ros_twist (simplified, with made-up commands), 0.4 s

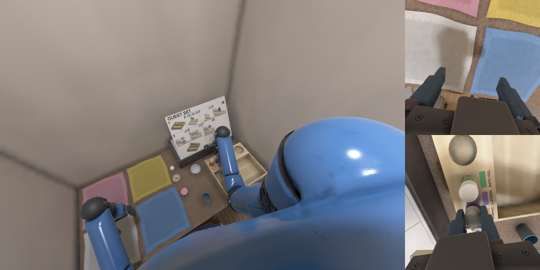R 456 -358 144, 0 0 -100, -100 -1 0, 28. L 378 236 163, 0 0 -100, 1 -100 0, 94. Base. Camera 98 -38 926, 55 -31 -78, -49 -87 0

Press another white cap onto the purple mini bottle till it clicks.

right_twist: {linear: {x: -0.003, y: 0.002, z: 0.002}, angular: {x: 0.00, y: 0.00, z: 0.00}}
right_gripper: {position: 0.000}
left_twist: {linear: {x: 0.000, y: 0.000, z: 0.000}, angular: {x: 0.00, y: 0.00, z: 0.00}}
left_gripper: {position: 0.094}
cmd_vel: {linear: {x: 0.000, y: 0.000}, angular: {z: 0.000}}
